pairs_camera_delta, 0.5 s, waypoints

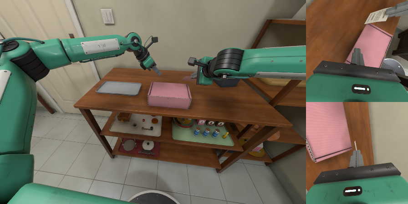R 211 -135 535, -14 -5 99, 8 -100 -4, 0. L 36 -165 587, 63 50 60, 21 63 -75, 0. Base. Head 8 40. Camera 399, 0 -76 -65

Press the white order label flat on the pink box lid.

R: position x=-107 y=+11 z=-9 rotation rx=+0.5 ry=+0.4 rz=+0.3 grip=-1 | L: position x=+0 y=+0 z=+0 | base forward=+0 left=+0 turn_left=+0.0 | head pan=+0.8 tilt=+0.4
